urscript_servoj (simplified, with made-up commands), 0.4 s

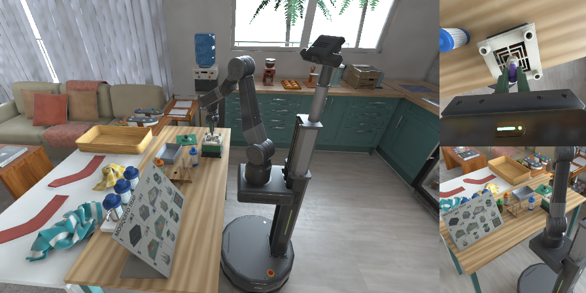R joints 39 28 95 0 56 156, 357 -323 182, 1 0 -100, -25 -97 0, 14. Torso joints 514. Base. Camera 203 938 876, 7 -84 -55, -100 -8 0
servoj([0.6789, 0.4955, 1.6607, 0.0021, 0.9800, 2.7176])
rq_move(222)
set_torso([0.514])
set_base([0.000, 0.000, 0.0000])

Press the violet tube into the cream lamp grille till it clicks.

servoj([0.6776, 0.4886, 1.6542, 0.0016, 0.9988, 2.7203])
rq_move(255)
